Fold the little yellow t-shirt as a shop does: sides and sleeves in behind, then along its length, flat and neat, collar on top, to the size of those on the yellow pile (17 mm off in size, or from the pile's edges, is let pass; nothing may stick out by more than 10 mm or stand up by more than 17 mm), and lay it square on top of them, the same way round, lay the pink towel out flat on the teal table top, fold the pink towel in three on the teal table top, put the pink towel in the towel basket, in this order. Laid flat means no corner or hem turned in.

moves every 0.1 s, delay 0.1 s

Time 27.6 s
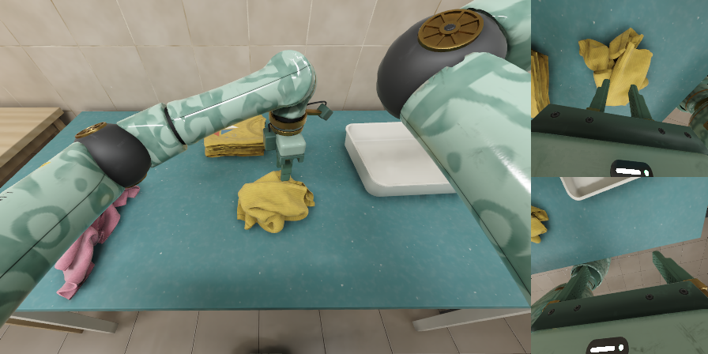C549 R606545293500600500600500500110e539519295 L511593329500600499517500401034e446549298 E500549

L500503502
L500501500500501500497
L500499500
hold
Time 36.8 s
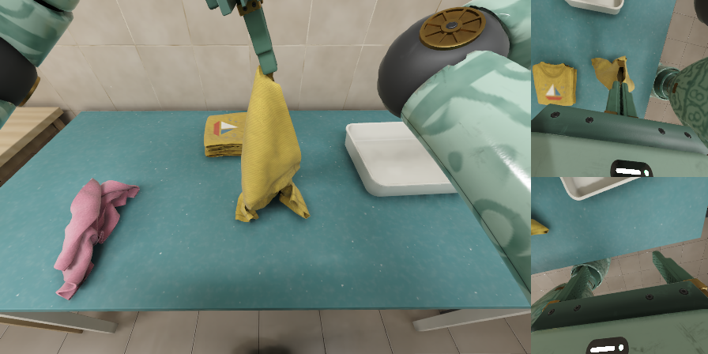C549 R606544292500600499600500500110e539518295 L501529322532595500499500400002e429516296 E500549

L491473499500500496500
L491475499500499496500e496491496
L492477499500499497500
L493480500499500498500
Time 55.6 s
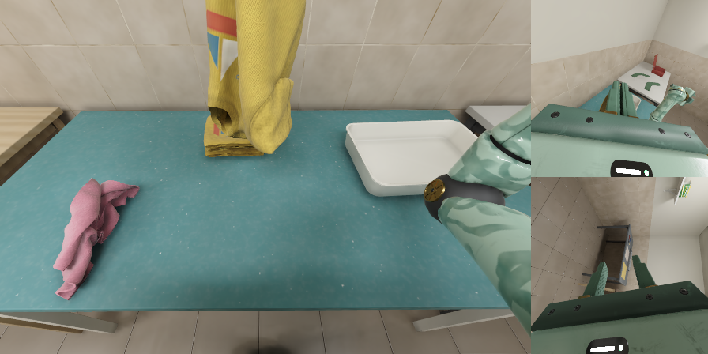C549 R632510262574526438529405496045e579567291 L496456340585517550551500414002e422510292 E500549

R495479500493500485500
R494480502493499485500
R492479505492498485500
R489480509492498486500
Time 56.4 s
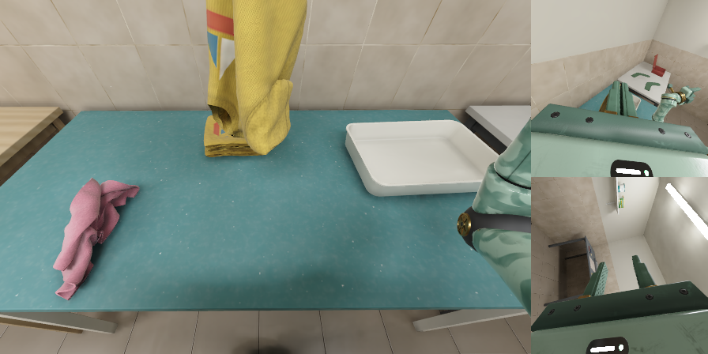C549 R624493267578478441485403517045e593574282 L496456340585517550551500414002e422510292 E500549

R484487514492496486500
R482488515493495486500
R481489517493494486500
R480490519492494486500
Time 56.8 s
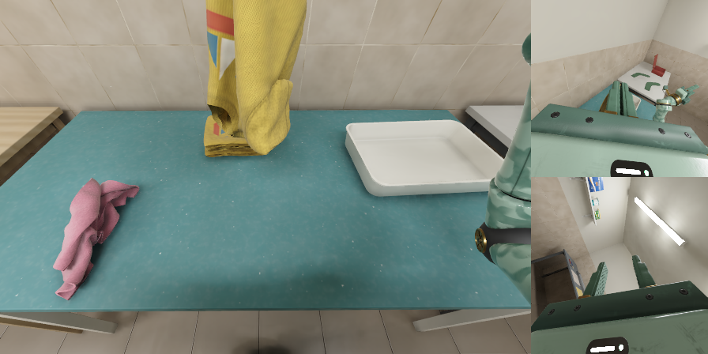C549 R617487274574455449463411526045e599576277 L496456340585517550551500414002e422510292 E500549

R479491519492495486500
R478493519492495487500
R477495520492494487500
R476497520492493487500
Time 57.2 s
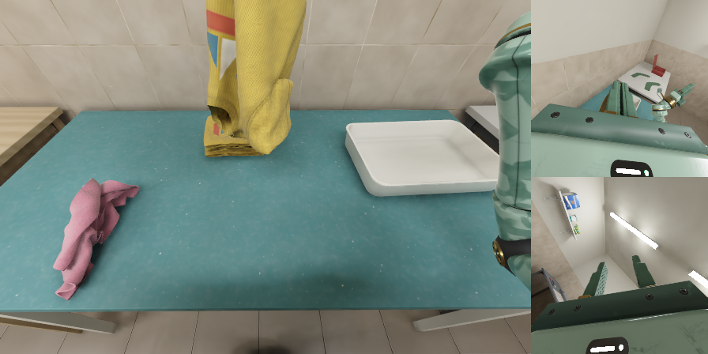C549 R608484283567436462444423531045e604576274 L496456340585517550551500414002e422510292 E500549

R476500520492492487500
R475502520492492488500
R475504521491492488500
R474506521491492488500
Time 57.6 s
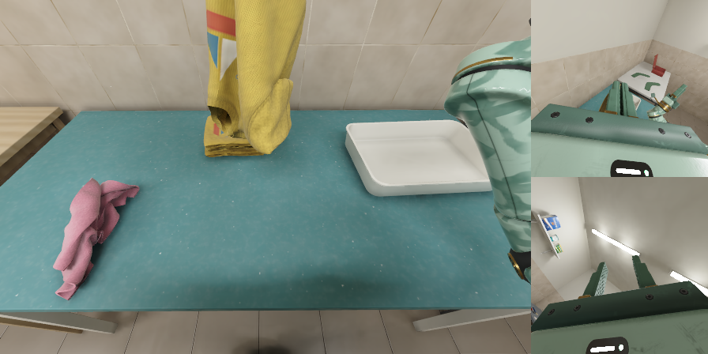C549 R597484292556421477427439532045e608576271 L496455340585517550551500414002e422510292 E500549

R473507521492492488500
R472508520492491489500
R474508518492492489500
R484505511495495493500
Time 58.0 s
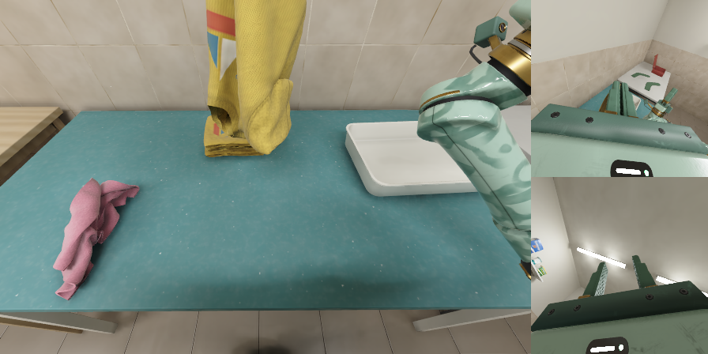C549 R585487301543410495415457529045e610576268 L496456340585517550551500414002e422510292 E500549

hold
hold
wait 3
R501499498
hold
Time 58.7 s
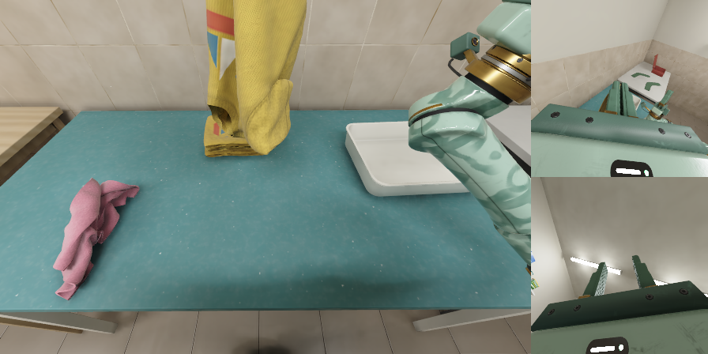C549 R581489304538407501411464527045e611576267 L496456340585517550551500414002e422510292 E500549

R500499498
hold
hold
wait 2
R496504499498498499500
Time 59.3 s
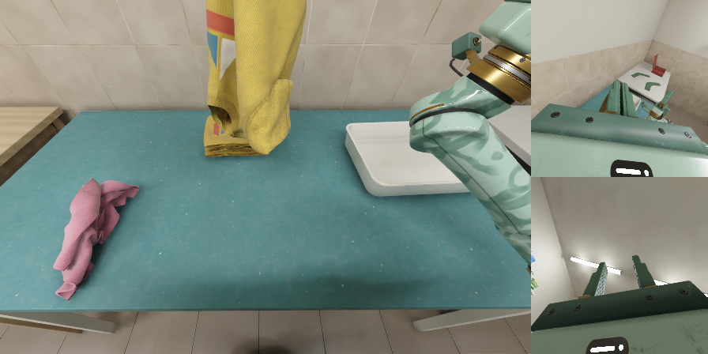C549 R582489304538407500411464527045e611575267 L496456340585517550551500414002e422510292 E500549

R492509499496497498500
R489512500496495497500
R487515500495494497500
R485518500494493496500
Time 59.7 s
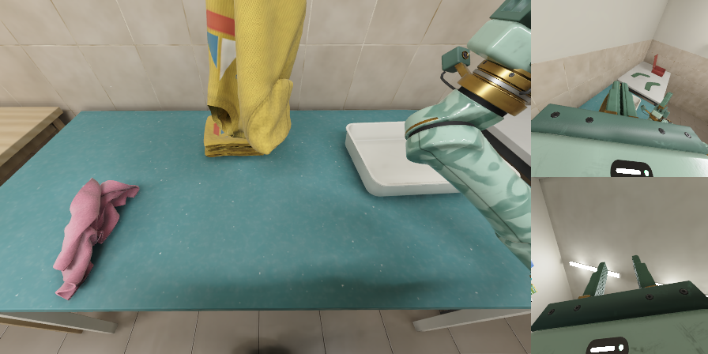C549 R579492304535407506409467524045e612577265 L496455340585517550551500414002e422510292 E500549

R483520499493492495500
R480522499492491495500
R479524500492491495500
R477526500491490495500e504503487
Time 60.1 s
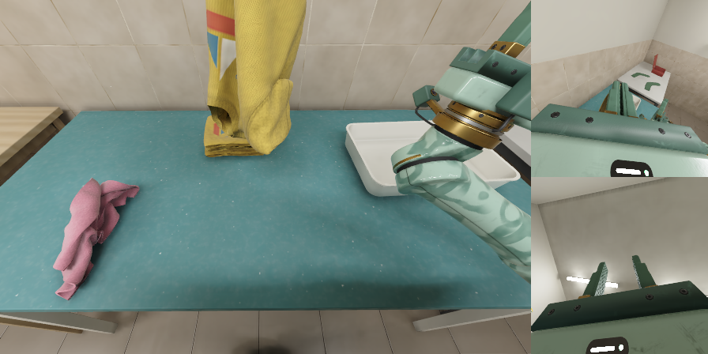C549 R571501304528406520404475516045e614580260 L496455340585517550551500414002e422510292 E500549

R476528500491489494500
R475529500490488494500
R473531500490488494500
R473531500489488493500
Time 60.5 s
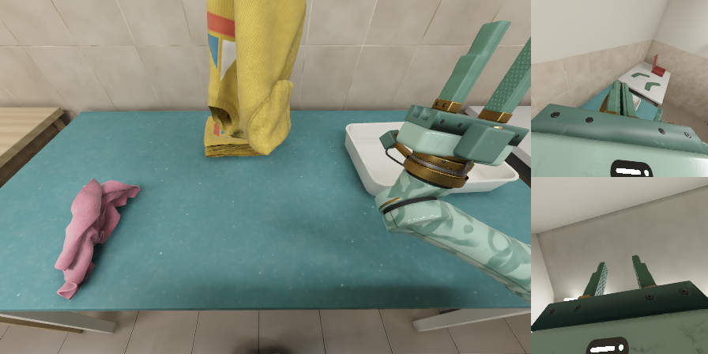C549 R561514304515408537401485503045e616582254 L496456340585517550551500414002e422511293 E500549

R472532500489488493500
R472533500489487493500
R471533500489487493500
R471533501489487493500
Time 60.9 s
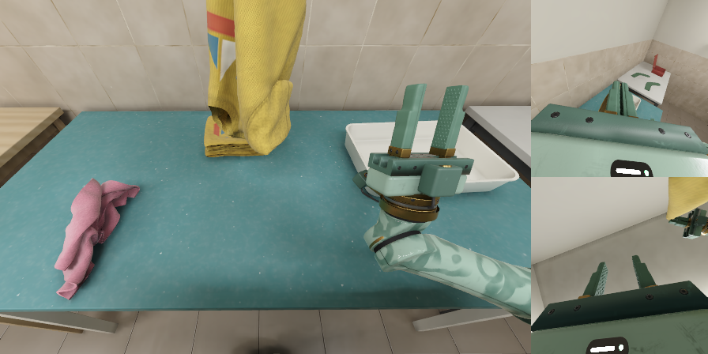C549 R549528305498415553401493487045e617584250 L496456340585517550551500414002e422510293 E500549

R471533501488487493500
R472533500488487493500
R473532500489487493500
R474531500489487493500
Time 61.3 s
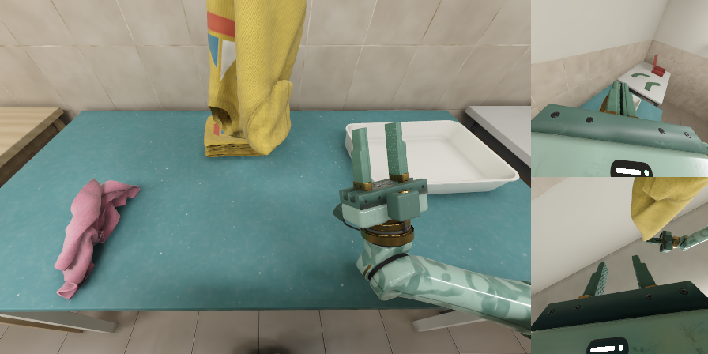C549 R537542305479427565405499469045e617584248 L496456340585517550551500414002e422510293 E500549

R474530500489488493500
R475529500490489493500
R477527501491489494500
R478525500491489495500
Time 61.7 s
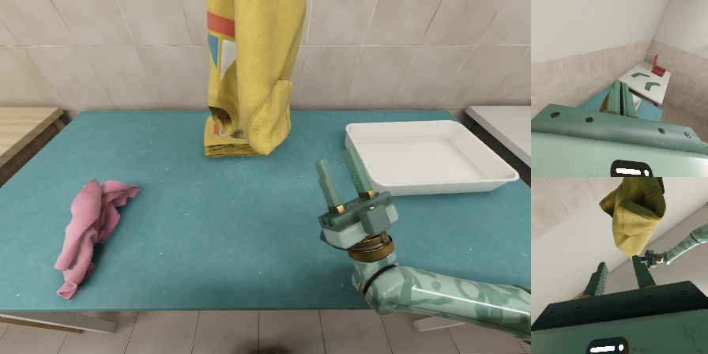C549 R526556305461440570412502452045e617584248 L496456340585517550551500414002e422510293 E500549

R479524500491490495500
R482521500492492495500
R484518500494493495500
R486516500494493496500e499496508
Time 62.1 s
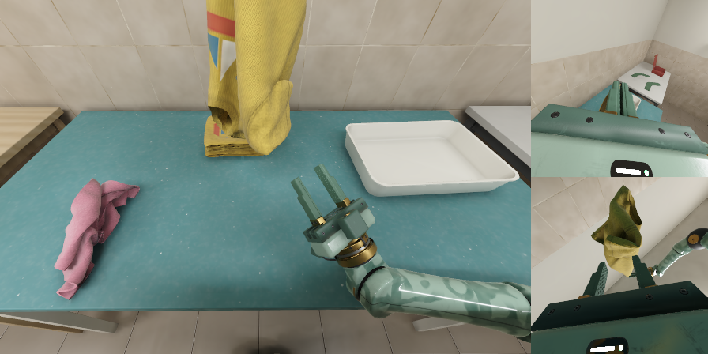C549 R517566305447452570420501440045e616584251 L496456340585517550551500414002e422510293 E500549

R488514500495494497500
R491510499496496498500
R493507499497497498500
R496504500
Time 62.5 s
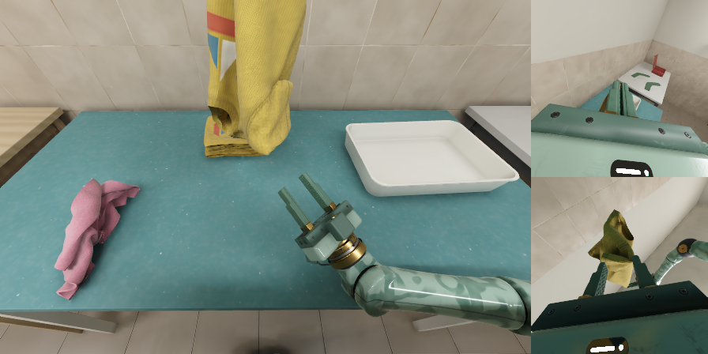C549 R512573305439460569425500434045e615584253 L496456340585517550551500414002e422510293 E500549

hold
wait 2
R500499499
hold
R496498501500502500500
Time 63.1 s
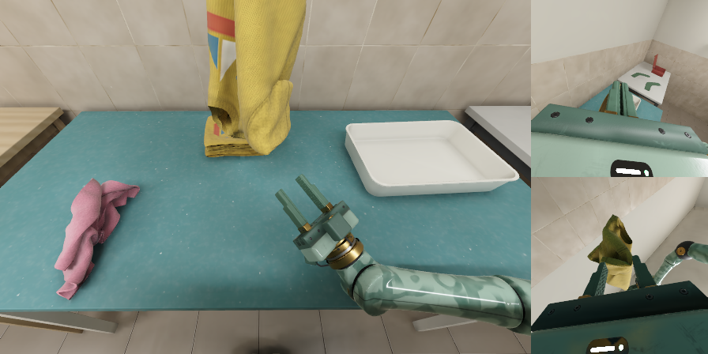C549 R511574305438461568426500433045e615584254 L496456340585517550551500414002e422510293 E500549

R491496503500504500503
R487494504500507500500
R485493506500508500500
R484492507500508500500
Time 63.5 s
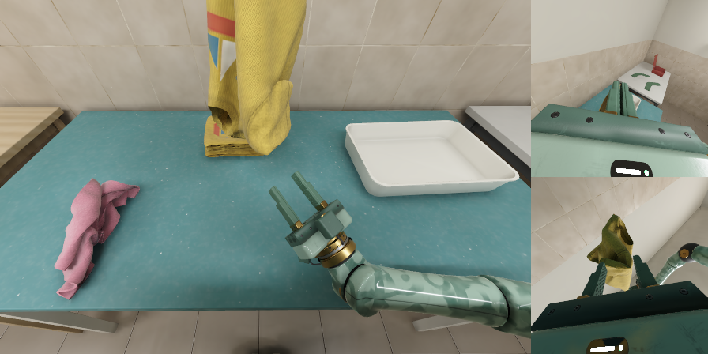C549 R507572306442461572422500437048e610588255 L496456340585517550551500414002e422510293 E500549

R484492507500507499500
R485492508500506500500
R486492509500504500503
R488492509500502500500
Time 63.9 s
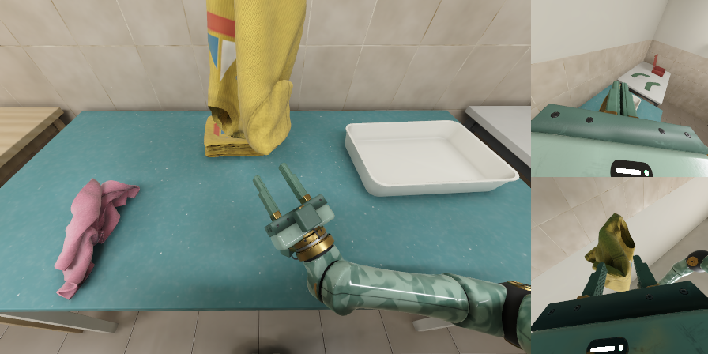C549 R501569310450461577416500446048e599595257 L496456340585517550551500414002e422510293 E500549

R491492510
R491492511
R491492512
R492492512
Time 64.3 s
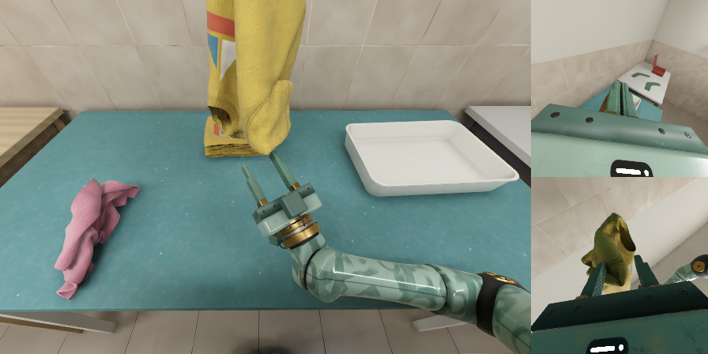C549 R496566315451461578415500447051e594595262 L496456340585517550551500414002e422510293 E500549

R493492513
R494492512
R495493510
R496494507
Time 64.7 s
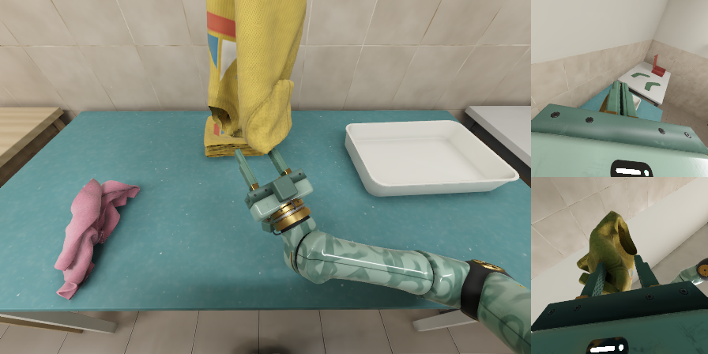C549 R493563320451461578415500447051e590594266 L496456340585517550551500414002e422510293 E500549

R497496505
hold
hold
R500500500
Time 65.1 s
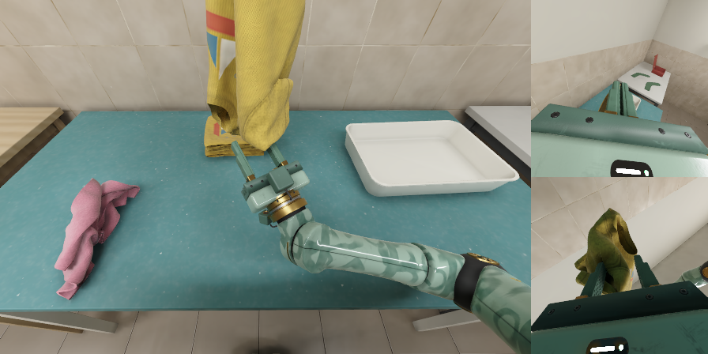C549 R491561323451461578415500447051e588593268 L496456340585517550551500414002e422510293 E500549

hold
hold
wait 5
R503499501500501500503
R506499503500501500505
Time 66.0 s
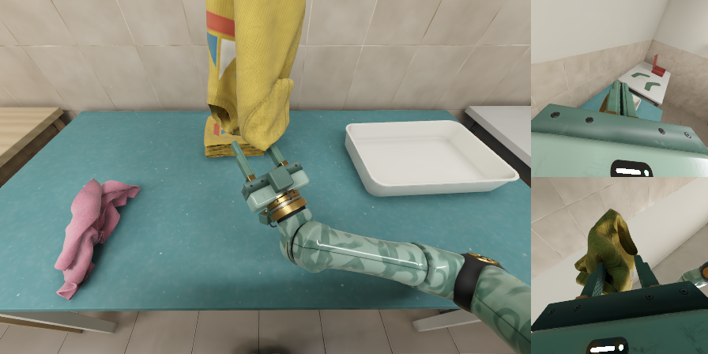C549 R491561323451461578415500447051e588593268 L496456340585517550551500414002e422510293 E500549

R506499505
R505499505e505494504
R503498505
R500497505
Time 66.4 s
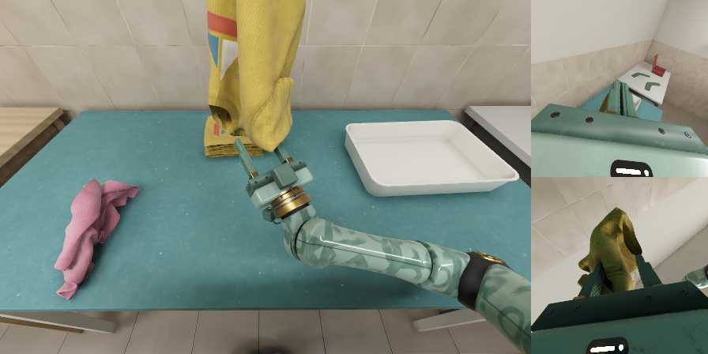C549 R494561325452461579415500448056e590592269 L496456340585517550551500414002e422510293 E500549

R498496505
R498495504
R498494504
R498494504
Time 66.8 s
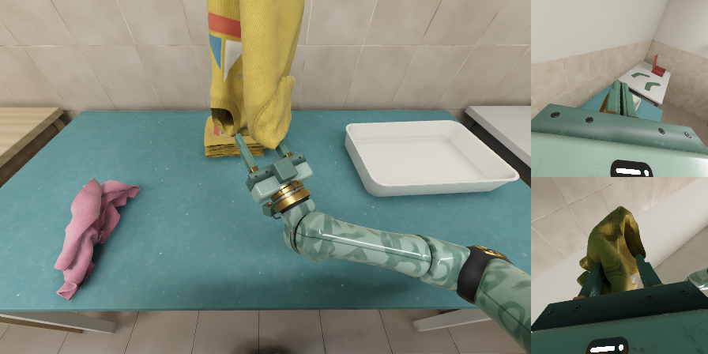C549 R493560327452461579415500448056e590590271 L496456340585517550551500414002e422510293 E500549

R498495503
R498496501
R499498500
hold
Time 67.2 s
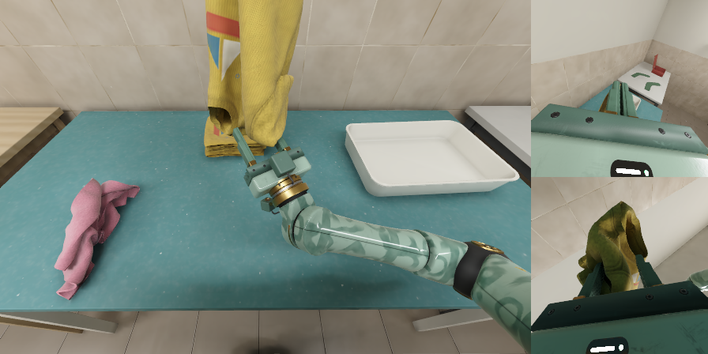C549 R492558329452461579415500448056e589589272 L496456340585517550551500414002e422510293 E500549

hold
hold
hold
R500500500
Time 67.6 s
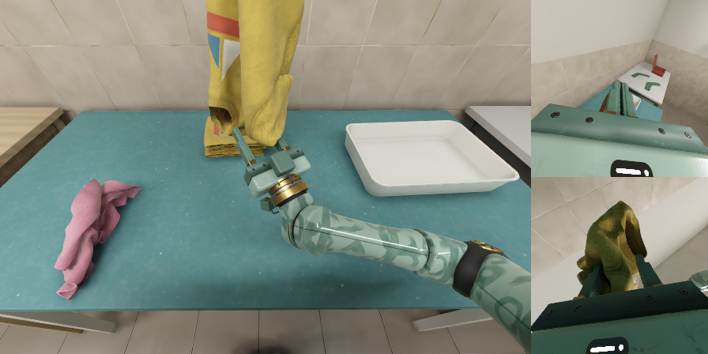C549 R492558329452461579415500448056e589589272 L496456340585517550551500414002e422510293 E500549

hold
hold
hold
hold
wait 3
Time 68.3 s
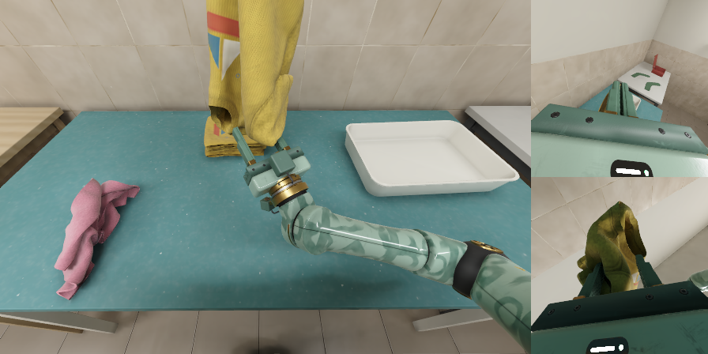C549 R492558329452461579415500448056e589589272 L496456340585517550551500414002e422510293 E500549

hold
hold
hold
hold
R499499499500500500491
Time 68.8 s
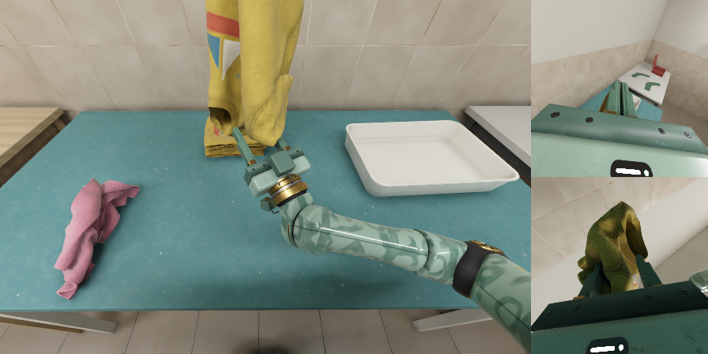C549 R492558329452461579415500448056e589589272 L496456340585517550551500414002e422510293 E500549

R499499499500500500477
R499499500
R499499500500500500490
R498499499500500500490
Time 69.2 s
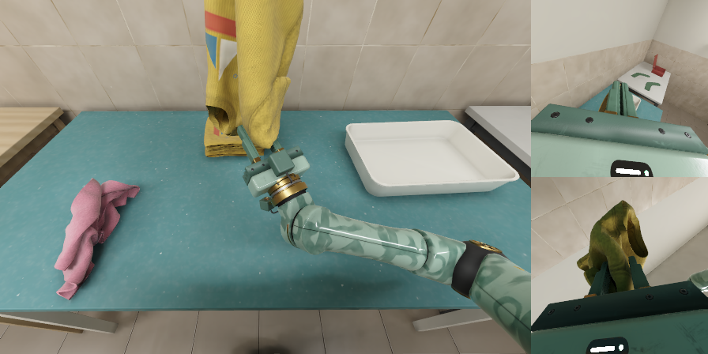C549 R492558329452461579415500448023e588589273 L496456340585517550551500414002e422510293 E500549

R498498499500500500490
R499498499500500500490
R499499499500499501492
hold
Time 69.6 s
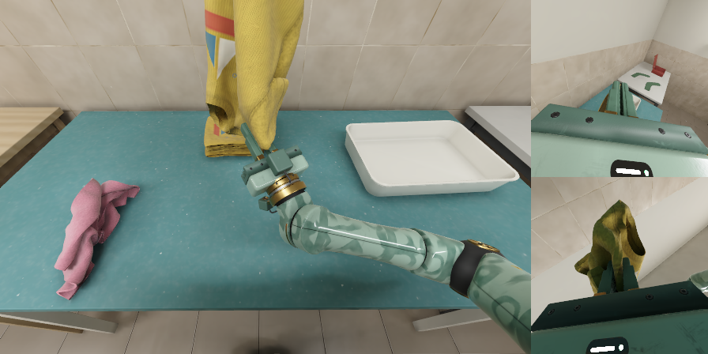C549 R491557329452461579415500448013e588589273 L496456340585517550551500414002e422510293 E500549

R500499499500500500500
R500499499
R500499499500500500495
hold
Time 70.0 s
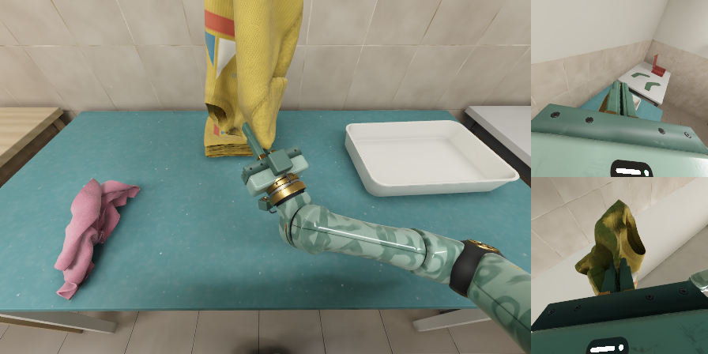C549 R491557329452461578415500447003e588589273 L496456340585517550551500414002e422510293 E500549

hold
hold
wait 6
R497494500504500497500 L493504496
R494489500507499494500 L486509492500500501500
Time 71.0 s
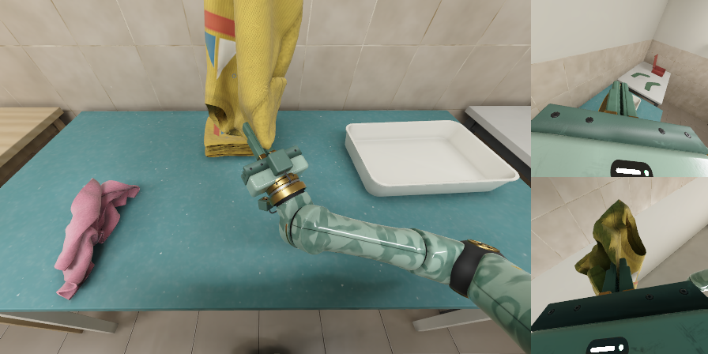C549 R491557329451461578415500447003e588589273 L495456340585517550551500414002e422510293 E500549

R491484500510498492500 L480512490
R490481500512498490500 L478513488499501501500
R490478501514497488500 L475516487499502501500
R490479500514497488500 L473518486
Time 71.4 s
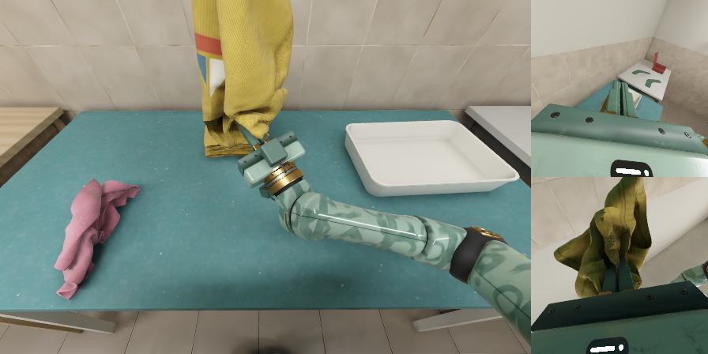C549 R487550329444456570418520447003e588585277 L487462335585519550550500414002e414516292 E500549

R491481500514497489500 L471519485500501501500e474520493
R491482499513498489500 L469521483499502502500e474520491
R492483499513498490500 L467522483499502502500
R492484498513498490500 L466523483499502502500
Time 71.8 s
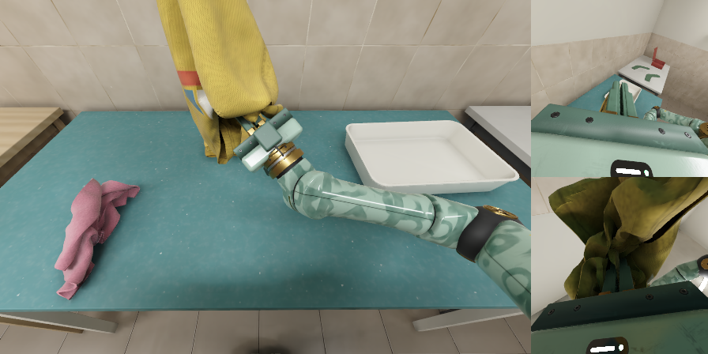C549 R483542329434453559425543451003e589577282 L474471329586520548549500413002e403524289 E500549

R493485497512499490500 L466525482499502502500
R493486497512499490500 L466525481499502502500
R493486497513498490500 L465525481499502502500
R494487498512498490500e504480508 L466525483499502502500
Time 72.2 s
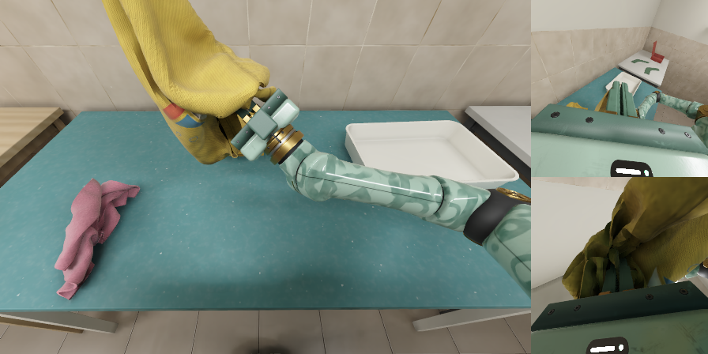C549 R480536329426453548433562459003e590570286 L459481321586522546547500412002e389534281 E500549

R495488498512499490500e504480507 L467526483
R495488497513499490500e503482506 L468526483499502502500
R494488496513499491500e502483505 L470524484
R495489497512499491500e502484505 L471524485e484520473
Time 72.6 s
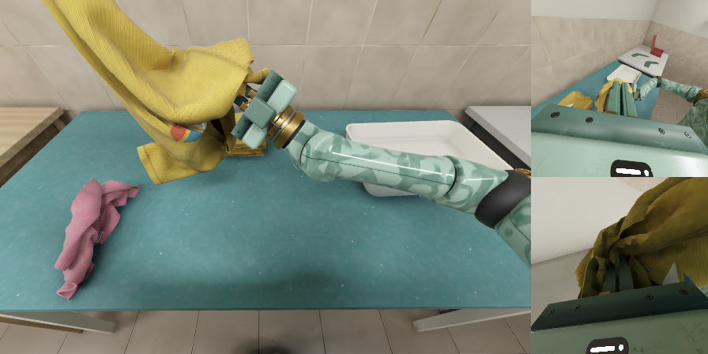C549 R478531328419456538444578471003e592562289 L445493314587524544545500411002e379544269 E500549

R496489497512499490500 L473523486500501502500
R497490497513499490500 L476523488
R497490497513499491500 L480521489499501501500
R498491497512499491500 L482520490499501501505
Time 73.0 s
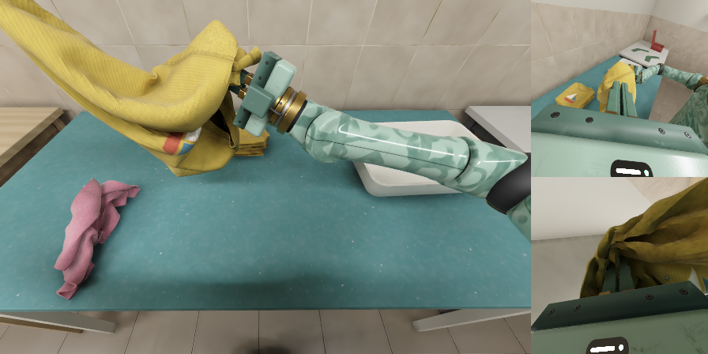C549 R476527327412462529457589486003e593555291 L434502309587525543545500411002e372552257 E500549

R499491496513499491500 L484519492
R499491496513499491500 L487517494500501500522
R499492497513499491500 L490516495
R499492497513499490500 L491516495500500501520
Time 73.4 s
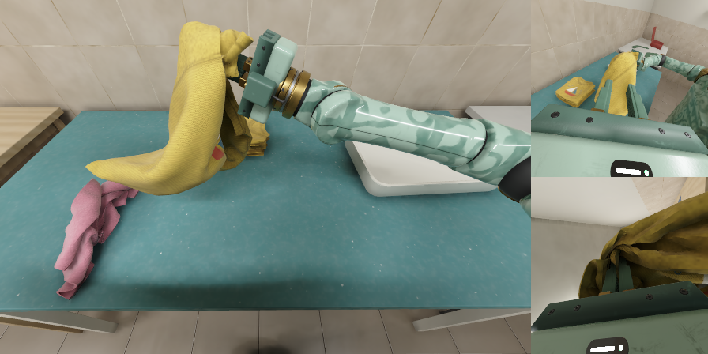C549 R475524326407469521469595503003e594549291 L427510305587525542544500410026e371559250 E500549

R499492496513498490500 L492515495
R499492496512499491500 L494513496499500500504
R500493498512499491500 L496513498
R501493498513499490500 L498513499
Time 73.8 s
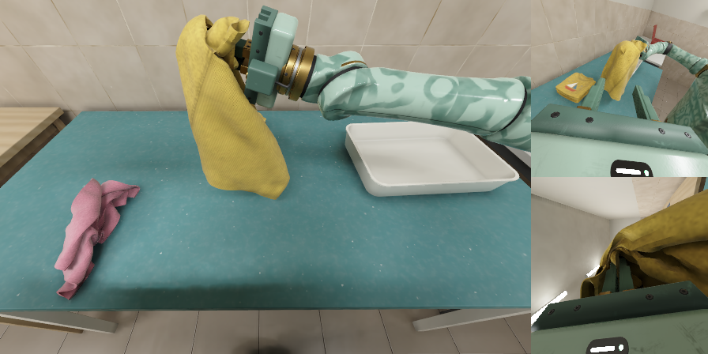C549 R475521325404478515482596521003e596534292 L424517304587526543544500410050e372565246 E500549

R503493497513499490500 L500512499
R503494498513499491500 L501512499500500501500e506511500
R503494498513499491500 L501512499
R504494498513499491500 L501513500
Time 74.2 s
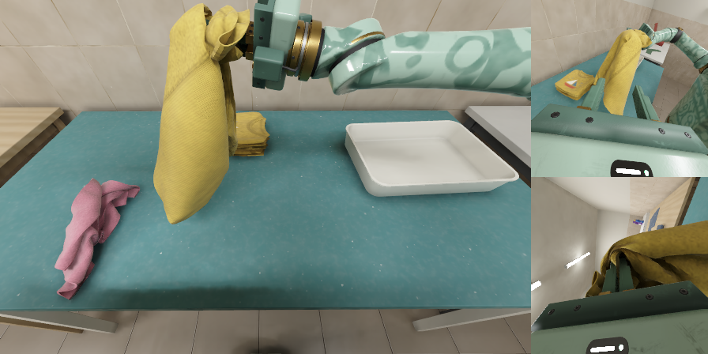C549 R476519325401489510494592540003e596519290 L424523304587526543544500410050e374570245 E500549

R504494498513499491500 L501513499500499501500
R505494499513499490500 L502513499
R506494499513499490500 L502513500499499501500
R506494499513499491500 L502513500499499501500
